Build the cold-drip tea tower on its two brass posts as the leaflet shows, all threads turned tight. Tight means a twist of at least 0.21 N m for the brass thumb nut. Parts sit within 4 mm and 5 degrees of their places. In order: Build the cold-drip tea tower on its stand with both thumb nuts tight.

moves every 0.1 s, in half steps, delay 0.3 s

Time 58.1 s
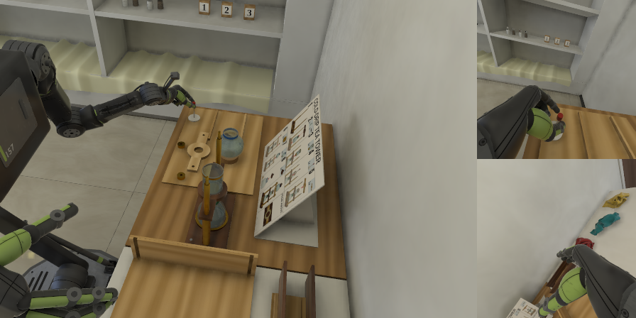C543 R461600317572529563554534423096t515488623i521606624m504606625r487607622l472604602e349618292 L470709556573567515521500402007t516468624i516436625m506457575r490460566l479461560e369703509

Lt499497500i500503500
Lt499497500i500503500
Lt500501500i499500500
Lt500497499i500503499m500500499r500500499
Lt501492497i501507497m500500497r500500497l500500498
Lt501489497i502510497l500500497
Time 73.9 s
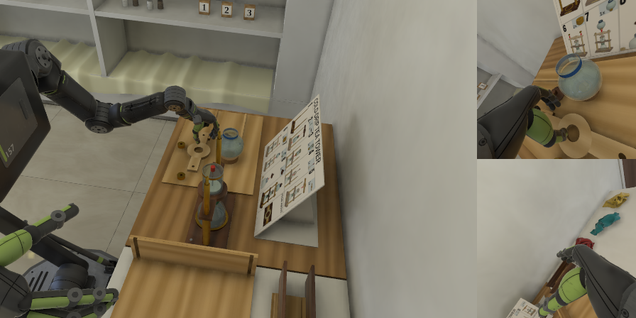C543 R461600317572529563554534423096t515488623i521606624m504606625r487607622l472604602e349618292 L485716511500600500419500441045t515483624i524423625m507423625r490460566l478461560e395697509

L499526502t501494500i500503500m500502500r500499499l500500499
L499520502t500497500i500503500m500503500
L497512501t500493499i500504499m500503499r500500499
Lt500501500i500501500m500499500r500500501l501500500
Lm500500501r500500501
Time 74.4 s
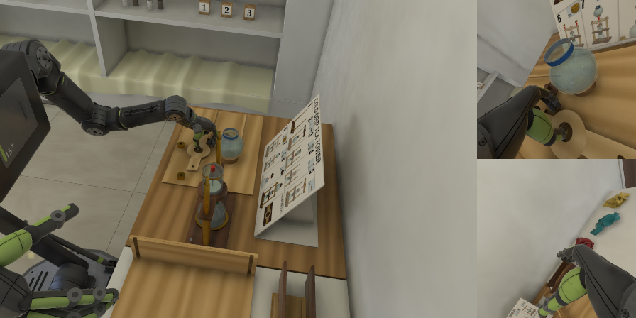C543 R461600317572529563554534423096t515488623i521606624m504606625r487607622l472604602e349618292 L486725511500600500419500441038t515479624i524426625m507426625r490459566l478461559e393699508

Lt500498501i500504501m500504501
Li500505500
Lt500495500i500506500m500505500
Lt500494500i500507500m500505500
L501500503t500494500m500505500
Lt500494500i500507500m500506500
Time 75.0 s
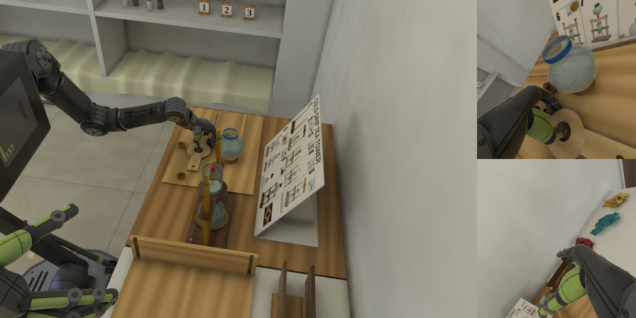C543 R461600317572529563554534423096t515488623i521606624m504606625r487607622l472604602e349618292 L485725510501600500419500441031t515477625i524431626m507430625r490460566l479461559e392699508

Lt500494500i500500499m500506500
Lt500499499m500506500
Lt500493498i499506499m500502499
Lt501485495i499510498m499506496r500500497l500500498
L499498502t501484496
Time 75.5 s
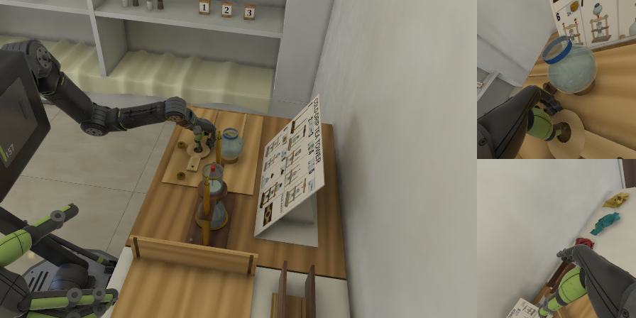C543 R461600317572529563554534423096t515488623i521606624m504606625r487607622l472604602e349618292 L486725510500600500419500441019t515471625i524437626m507438626r490460566l479460559e392699508

L499488502t501482495i499509497m500506497r500500497l500500497
L499474502t502481494m500507497r500500497
L499460502i498510497r500500497l501499498e514490511
L499452502t502481494r500500497l501499498
L499458502t502479493i497511496m499508497r500500497l500499498
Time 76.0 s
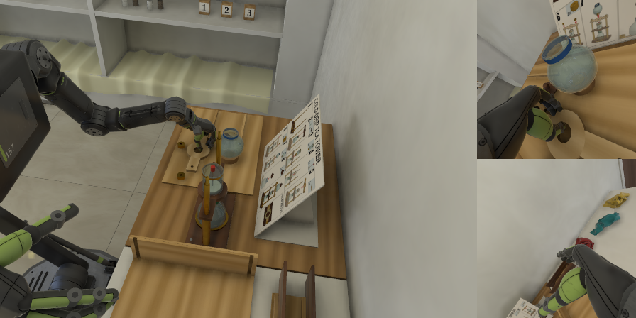C543 R461600317572529563554534423096t515488623i521606624m504606625r487607622l472604602e349618292 L485724510500600500419500441016t515470625i524440626m506439625r490460563l479460557e393699508

L499470502t503477492i497513495m499509496l500500498
L499484502t503476491m500510496r500499497l500500498
Ll500500498
Lm500509496l500499498
Lt503476492r499499499
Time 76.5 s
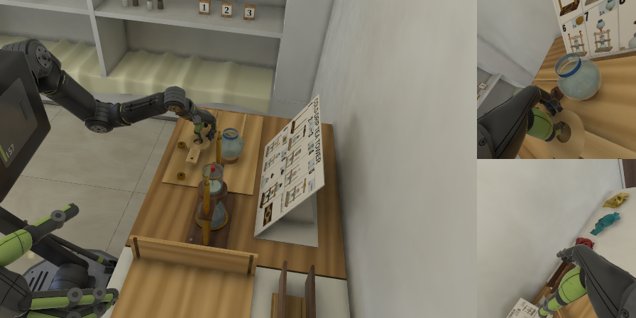C543 R461600317572529563554534423096t515488623i521606624m504606625r487607622l472604602e349618292 L485714510501600500419501441016t515470624i524440626m506439625r491460559l479459553e396697510

hold
hold
Li497514495r500498499
L500498500
hold
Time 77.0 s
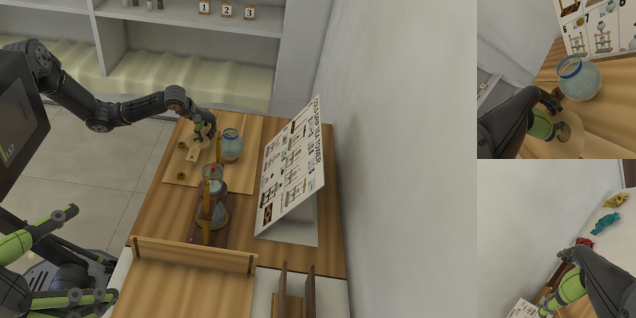C543 R461600317572529563554534423096t515488623i521606624m504606625r487607622l472604602e349618292 L485714510500600500419500441016t515470624i524440626m506439625r490458556l478458551e396697510

hold
hold
Le501492517
L499498502e501478543
L501496503e501464562
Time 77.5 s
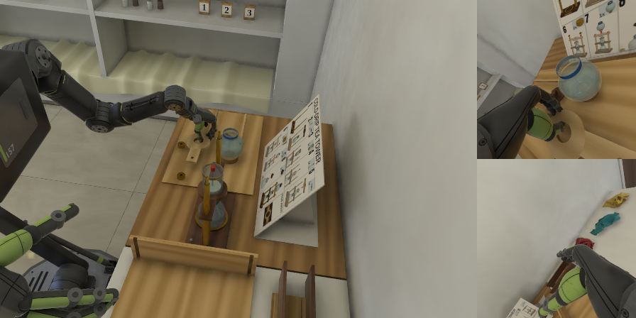C543 R461600317572529563554534423096t515488623i521606624m504606625r487607622l472604602e349618292 L486714510500600500419500441016t515470625i523439626m506439625r490457556l478458551e396697510

Le504458564
Le505454563
Le507452556
L500496500e510450551
L500496500498500499500e510448547
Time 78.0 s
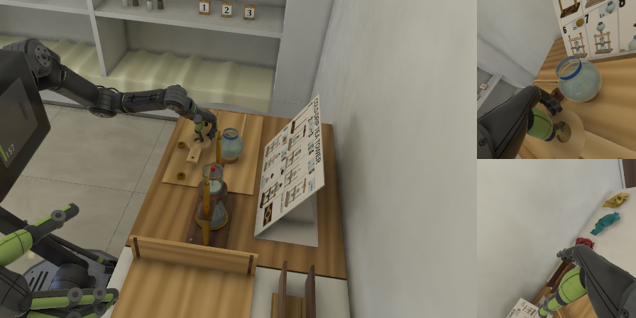C543 R461600317572529563554534423096t515488623i521606624m504606625r487607622l472604602e349618292 L486714510500600501419500441016t515470625i523439626m506439625r490457556l478458551e397687525

Le511448542
L500496500e512448536
Le513448532
Le515446529
Le514450523
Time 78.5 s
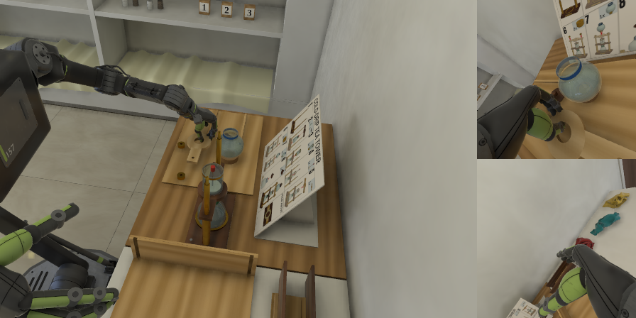C543 R461600317572529563554534423096t515488623i521606624m504606625r487607622l472604602e349619292 L486714510500600500419500441016t515470625i523439626m506439625r490457556l478458551e400673537

Le514452519
Le515452517
L498496499m499508497e515456514
Le515458510
Le514458509
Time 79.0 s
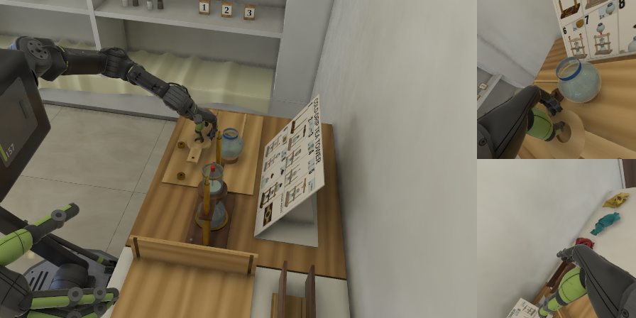C543 R461600317572529563554534423096t515488623i521606624m504606625r487607622l472604602e349618292 L486714511500600500419500441016t515470625i523439626m506439625r490457556l478458551e404660543

Le512460508
L500498500e514462504
Le515462502
Le513464501
Lt503477492i498515494e514462500
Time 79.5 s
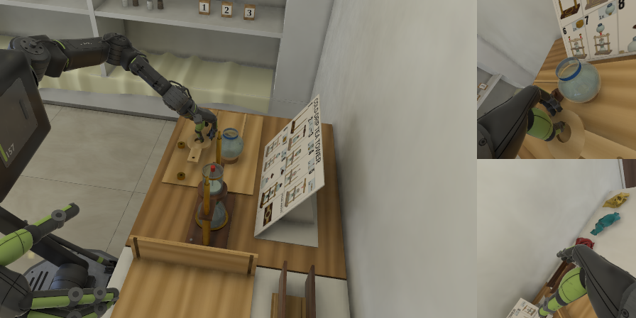C543 R461600317572529563554534423096t515488623i521606624m504606625r487607622l472604602e349618292 L486714510500600500420500441016t515469625i523439626m505439625r490457556l478458551e408649545

Le515460498
Le518460495
L498498499e515462495
L498492496500502500500e512464496
L488474485e506472499
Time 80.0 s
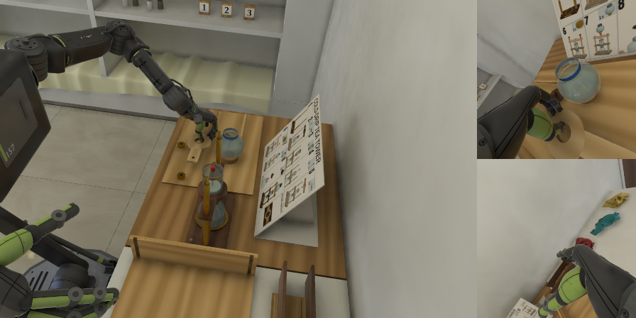C543 R461600317572529563554534423096t515488623i521606624m504606625r487607622l472604602e349618292 L486714510500600500420500440015t514470625i524440625m505439625r490457556l478458551e412638544

L479452473e498476503
L477432457e503476499
L482420443e511472490
L487418435500500500500e523472482
L492418431e529470476
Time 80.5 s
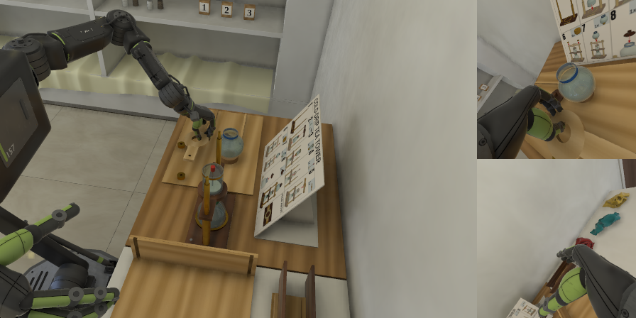C543 R461600317572529563554534423096t515488623i521606624m504606625r487607622l472604602e349619292 L483707506500600500419500441015t514470625i524440625m505439625r490457556l478458551e414632544

Re500500500 L495418430500498500500e536468469
L499416431e541464462
Re494494501 L500418429e541460457
L500422429497500501500e537454453
L503422428t504477492i497516494e535454449
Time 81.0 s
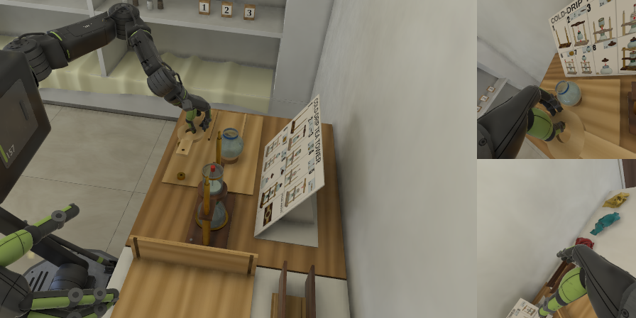C543 R461600317572529563554534423096t515488623i521606624m504606625r487607622l472604602e349618292 L481682486501600500420501440015t514470625i524440625m505439625r490457556l478458551e422622537

L506420428e536454440
L509426425e536456433
L518430424
L527438420
L533448419498498499500
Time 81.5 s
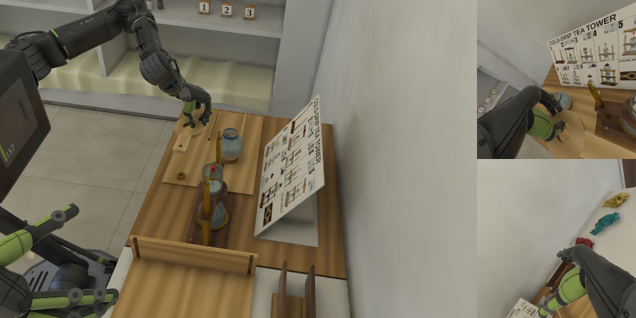C543 R461600317572529563554534423096t515488623i521606624m504606625r487607622l472604602e349619292 L483662465501600500420501440015t515470625i524440626m505439625r490457556l478458551e432609522

L540460421
L546472425
L545484436
L539492449
L531494463e507496448
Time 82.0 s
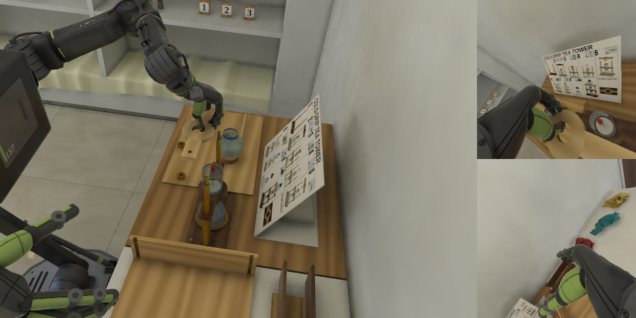C543 R461600317572529563554534423096t515488623i521606624m504606625r487607622l472604602e349619292 L493649443501600499421501439015t515470625i524440626m505439625r490457556l478458551e441604498

L521498478m501507498
L508502491
L500506500
L499506502
hold
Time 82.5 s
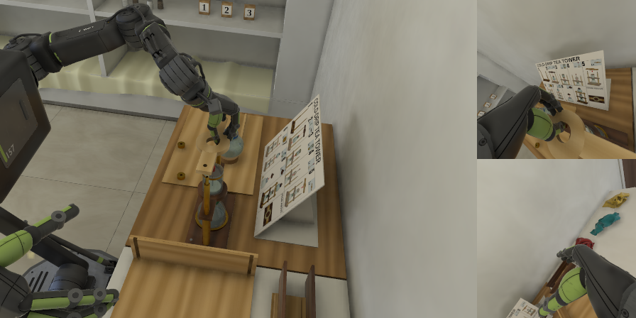C543 R461600317572529563554534423096t515488623i521606624m504606625r487607622l472604602e349619292 L501648433502600499421501439016t515470625i524440626m506439625r490457556l478458551e443603487

L498500503
hold
Lt504477492i496517493m499508497
hold
hold
hold
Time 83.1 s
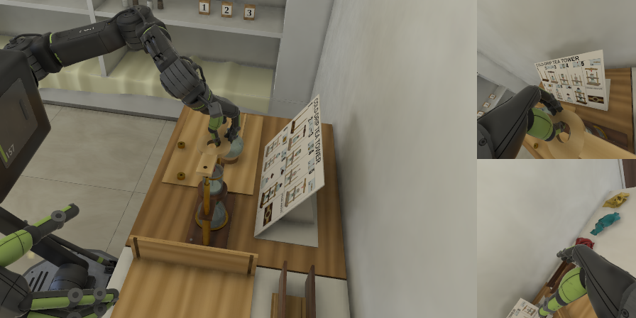C543 R461600317572529563554534423096t515488623i521606624m504606625r487607622l472604602e349619292 L501650433502600499421501439016t515470625i524440626m507438626r490457556l478458551e443604487

hold
L496496502
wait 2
L498498503
L498506506502500501500
L497514508503500502500
L497514508502502504500
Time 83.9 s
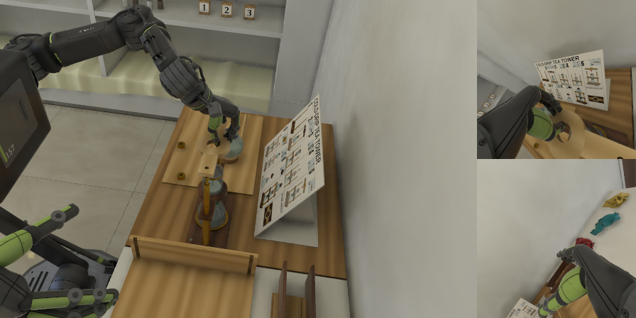C543 R461600317572529563554534423096t515488623i521606624m504606625r487607622l472604602e349619292 L501650433502600499421501439016t515470625i523440626m506439625r490457556l478458551e443604487

L498510506502502504500
L498506506502500501500
L498504503
hold
L497500501
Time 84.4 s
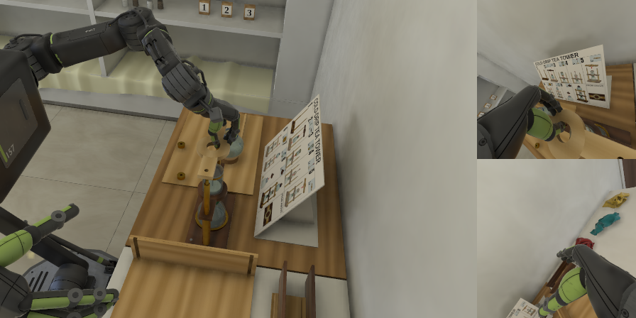C543 R461600317572529563554534423096t515488623i521606624m504606625r487607622l472604602e349619292 L501653435499600502420501440016t515470625i523440626m506439625r490457556l478458551e444606487

hold
L498498503
hold
hold
hold
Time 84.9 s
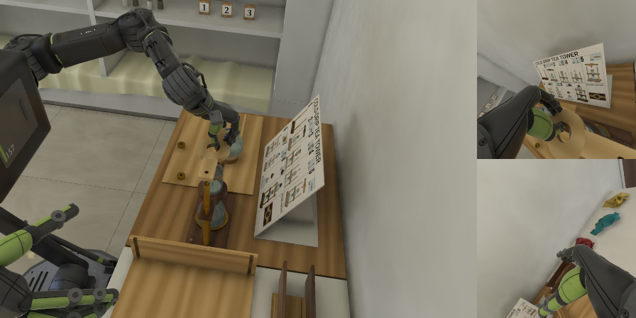C543 R461600317572529563554534423096t515488623i521606624m504606625r487607622l472604602e349619292 L501654435500600502420501440016t515470625i523440626m506439625r490457556l478458551e444606487

L498498503
L498500503
L498504503
L499506502
L499506502
L498506503
hold
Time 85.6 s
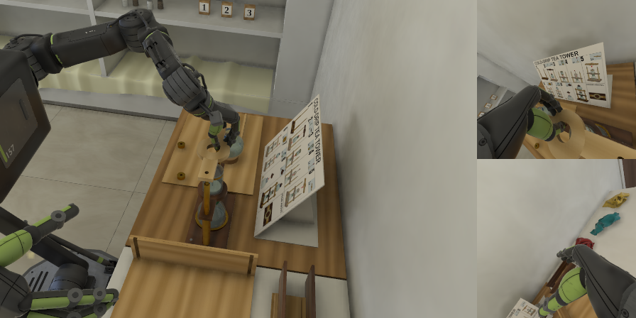C543 R461600317572529563554534423096t515488623i521606624m504606625r487607622l472604602e349619292 L501655435500600502420501440016t515470625i523440626m506439625r490457556l478458551e444607487

hold
hold
L497504501
L497510501t502477492m500507497
L497516501
L499516502
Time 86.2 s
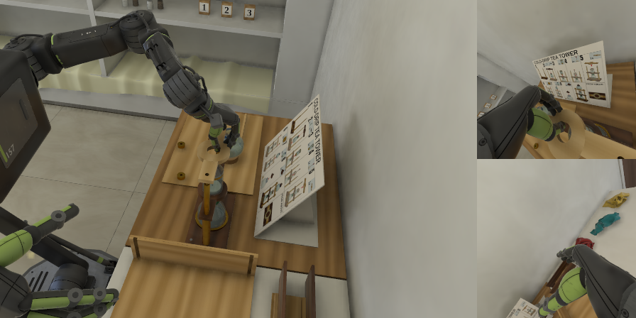C543 R461600317572529563554534423096t515488623i521606624m504606625r487607622l472604602e349619292 L501656435500600502420501440016t515470625i523440626m506439625r490457556l478458551e444608487

L499514502
L498510503
hold
hold
hold
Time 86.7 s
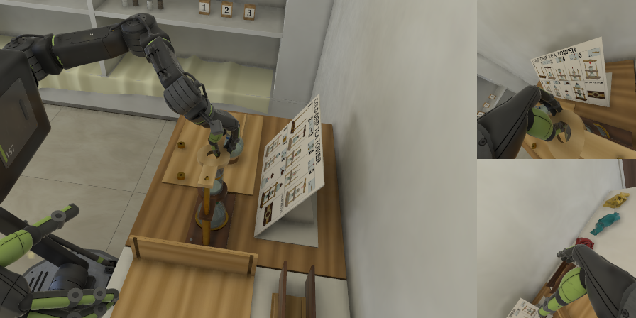C543 R461600317572529563554534423096t515488623i521606624m504606625r487607622l472604602e349619292 L501661435500600502420501440016t515470625i523440626m506439625r490457556l478458551e445610487

Lt501488497i499509497m500504499
Lt499500500i500501500m500501500
Lt500502500i500498500m500498500
Lt500504500i499496500m500496500
Lt500506499i500492499m500492499r500501502l500501501
Lm500494500r500504504l501503503
Lt500501500i501496500m500497500r500501505l500502505
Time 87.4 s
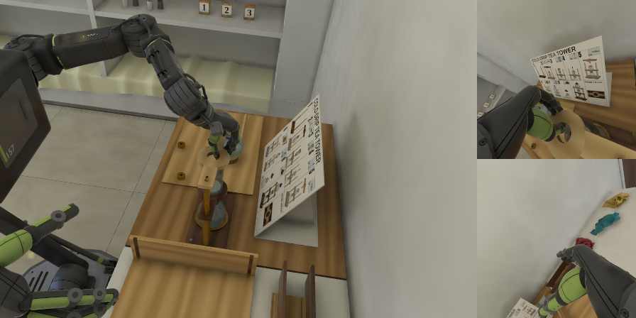C543 R461600317572529563554534423096t515488623i521606624m504606625r487607622l472604602e349619292 L501661435500600502420501440020t515472625i523438626m506437626r490457556l478458551e445610487

Lr500501503l500501503
L496488502t501503500i500495500m500495500r500499504l500500502
L492466505l501500502
L473456516500504500500r500499503e489470521
L445460531500508500500r500500502l500500502
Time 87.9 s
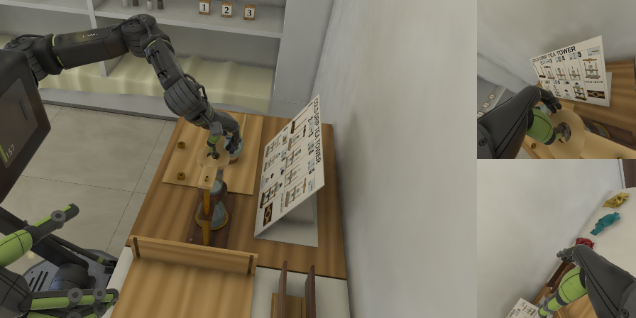C543 R461600317572529563554534423096t515488623i521606624m504606625r487607622l472604602e349619292 L501661435500600502420501440031t514476625i524430625m506431625r490459561l478461555e445610487

L423478546498512499500t500504500i500496500m500496500l500500502
L418500554498514499500t500504500r500501501
L423524558500514500500r500501501l500500501
L435548554501514503500e478516569
L452570550501514503500t500501500
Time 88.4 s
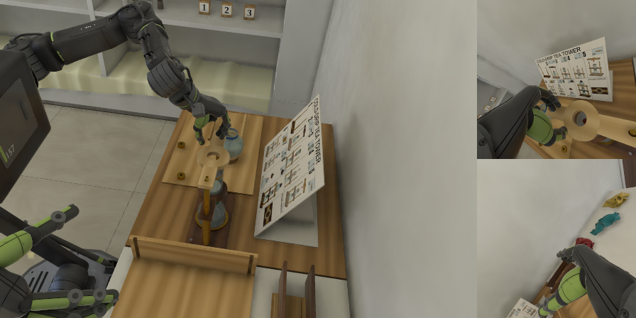C543 R461600317572528563554534423096t515488623i521606624m504606625r487607622l472604602e349619292 L488654442501600501416501446043t515482624i524424625m506424626r490459565l478461559e440605503

L467584548499512502500
L479590544500512500500
L488592542500512500500
L491590540500512500500e484544537
L491592540500512500500e482542536
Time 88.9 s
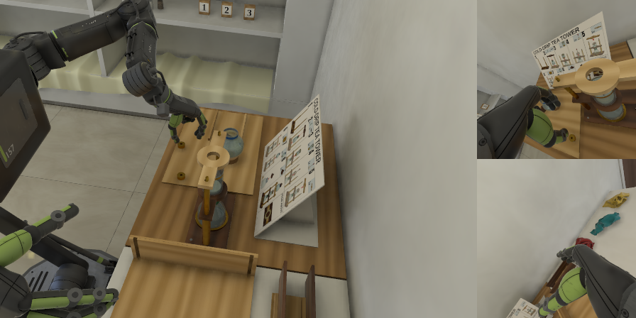C543 R461600317572529563554534423096t515488623i521606624m504606625r487607622l472604602e349619292 L475671456500600501410501457047t515484624i524422625m506422626r490459566l478461559e434614520

L489590540500512500500e479544537
L484586540498510499500e477542533
L481576538498510499500e476536530
L479560534500508500500
L478544527500506500500
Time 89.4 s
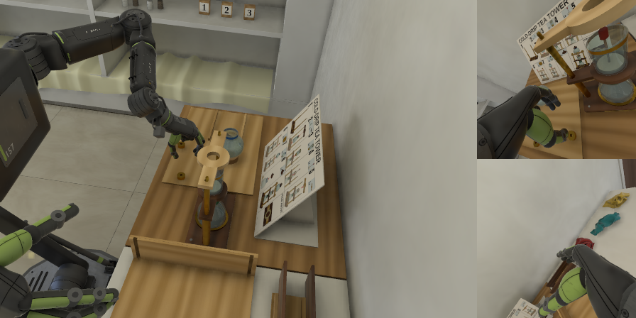C543 R461600317572529563554534423096t515488623i521606624m504606625r487607622l472604602e349618292 L472697466500600501405500467047t515484624i524422625m506422626r490459566l478461559e429627530

L483532520500504500500
L487522513
L493514507498502499500
L498508503
L499504502500500500500
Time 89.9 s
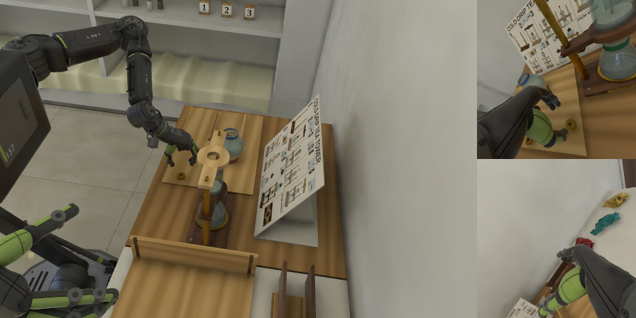C543 R461600317572529563554534423096t515488623i521606624m504606625r487607622l472604602e350619292 L468710473500600501404500473047t515484624i524422625m506422626r490459566l478461559e425632534

L499502502
hold
hold
L497510501
L496522500499500502500
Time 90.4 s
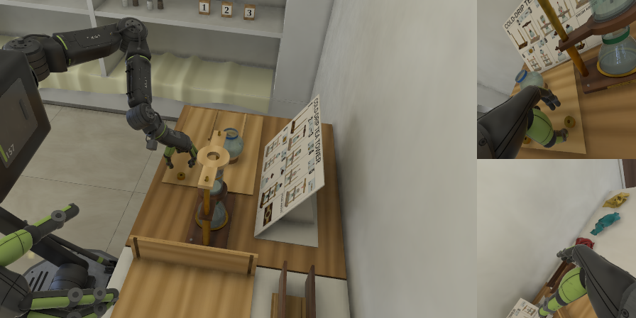C543 R461600317572529563554534423096t515488623i521606624m504606625r487607622l472604602e350619292 L467713474500600501403500474047t515484624i524422625m506422626r490459566l478461559e424634535

L496522500
L497514501
L497508501500500500500
L497506501
hold
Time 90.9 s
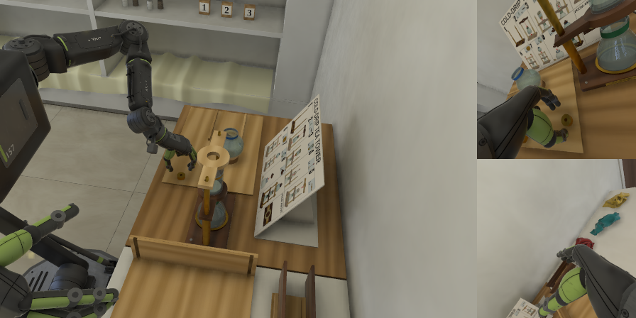C543 R461600317572529563554534423096t515488623i521606624m504606625r487607622l472604602e350619292 L467717473499600500403499474047t515484624i524422625m506422626r490459566l478461559e425636534

hold
hold
L499510502e504498498
L499522502
L499526502
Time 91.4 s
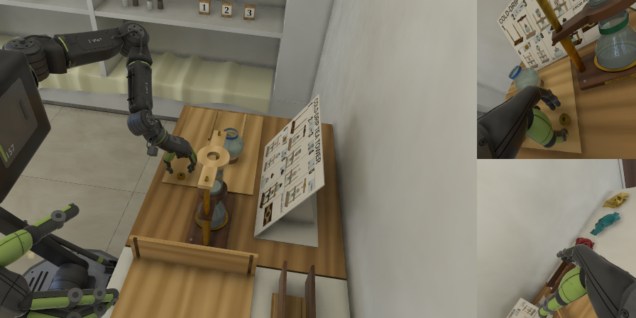C543 R461600317572529563554534423096t515488623i521606624m504606625r487607622l472604602e350619292 L467718473499600500403499474047t515484624i524422625m506422626r490459566l478461559e425637534

L496526502t500496500i500504500m500504500
L496520502t500495500i500502500m500503499
L499514502t500497500i500503500m500503500
Lt500495499i500502500m500503499
Lt500501500i500499500m500499500
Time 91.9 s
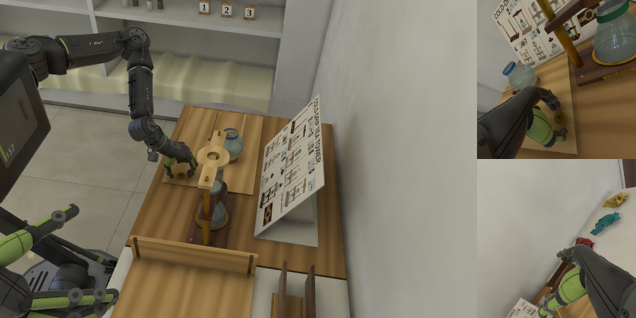C543 R461600317572529563554534423096t515488623i521606624m504606625r487607622l472604602e349619292 L466724473499600500403499474043t515482624i524424625m506424625r490459566l478461559e426639533

Lt500495500i500502500m500502500
Lt501490498i500505499m500505499r500500497l501499498
Lt501483496i499509499m500509498
Lt501485496i499509499m500508498r500500497l501499497
Lt500489497i499507499m500507498r500500497
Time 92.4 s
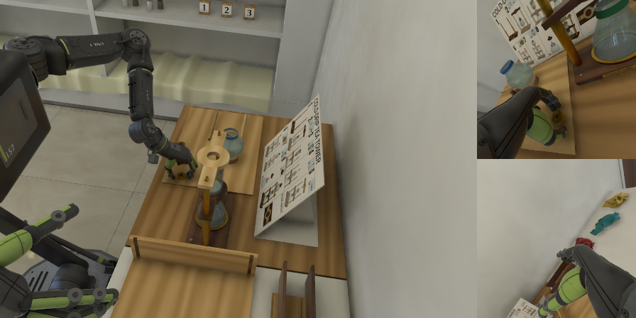C543 R461600317572529563554534423096t515488623i521606624m504606625r487607622l472604602e349619292 L467726473499600500403499474035t515477624i524426625m506427625r490460565l478461559e426640532

Lt500490498m499507498l500500498
Li500506499m499508499r500500497l500500498
L499486502t501488497m500508498l500500498
L499474502i500507499m500508498r500499497l500499498
L499460502t501486496m500509497l500499498
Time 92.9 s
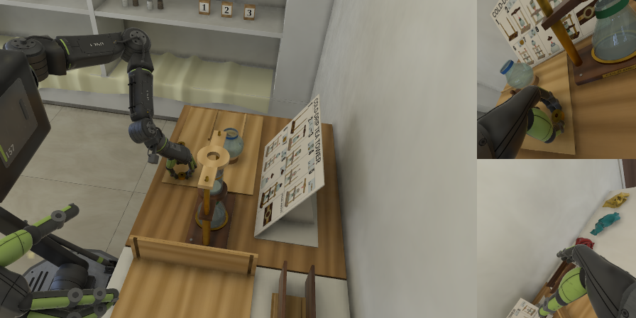C543 R461600317572529563554534423096t515488623i521606624m504606625r487607622l472604602e349619292 L467726473499600500403499474020t516468623i523434625m506433624r490459560l479460555e426640532

L496452502e495474508
L497458501t500485496i499507498m500510497r499499498l500499498e497472508
L499472502
L499486502
hold
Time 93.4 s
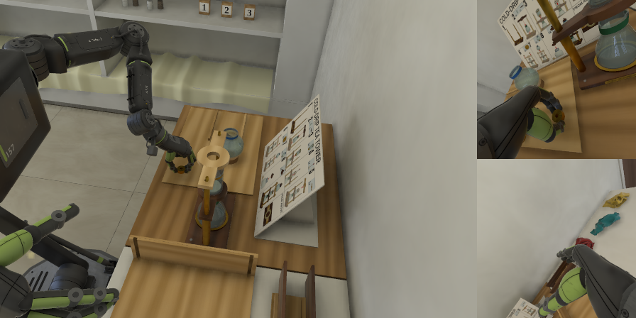C543 R461600317572529563554534423096t515488623i521606624m504606625r487607622l472604602e349619292 L466716473499600500403499474019t516468623i524435625m506433625r490458557l478459552e425635534

L499498502
hold
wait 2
L505476484
L510452466
L512432448
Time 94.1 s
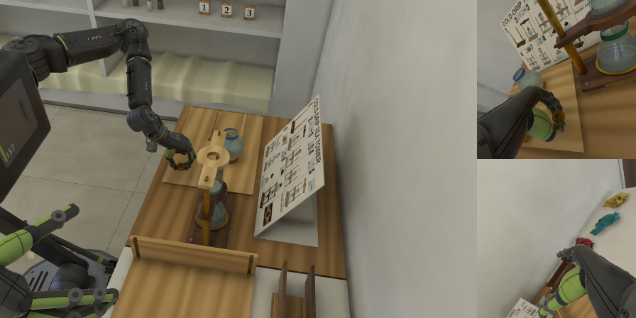C543 R461600317572529563554534423096t515488623i521606624m504606625r487607622l472604602e350619292 L466715473499600500403499474019t516468624i524435625m507434625r490458556l478458551e425634534

L510418440e535458456
L504410438502500501500
L496406438t501484495r500499500
L491406440
L490406441e522446450
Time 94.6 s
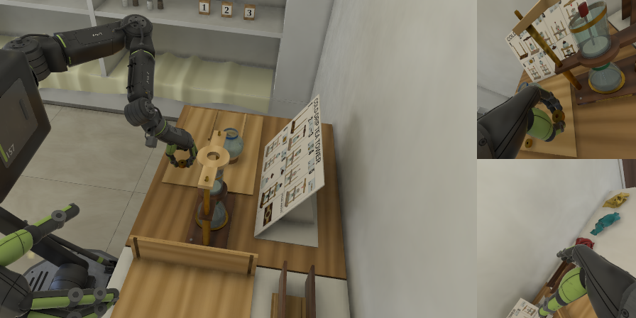C543 R461600317572529563554534423096t515488623i521606624m504606625r487607622l472604602e350619292 L469699461499600501404499474019t516468624i524435625m507434625r490458556l478458551e431628528

L490406441e519440448
L492408438
L501414435501500503500
L513418430
L530428427
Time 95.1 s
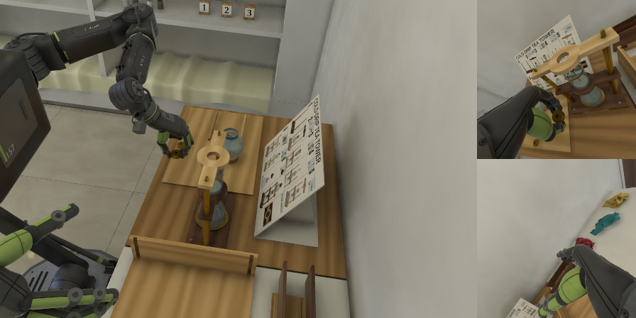C543 R461600317572529563554534423096t515488623i521606624m504606625r487607622l472604602e349619292 L468671442499600501404499474019t516468624i524435625m507434625r490457556l478458551e438611511

L544440424500500500500
L554454426
L561464430e507486419
L559476440501500498500
L550484451
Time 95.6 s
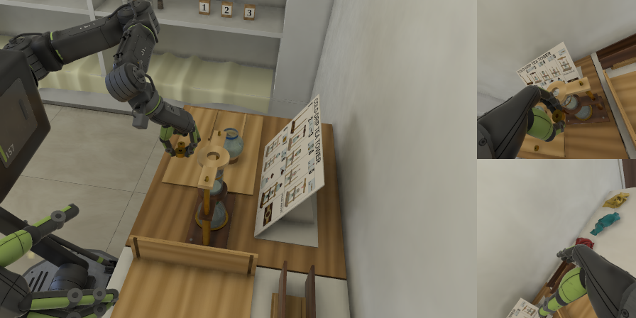C543 R461600317572529563554534423096t515488623i521606624m504606625r487607622l472604602e349619292 L477653421497600502404498473019t516468624i524435625m507434625r490457556l478458551e442604490

L540490464
L527494477
L514502490
L504506500
L498506503
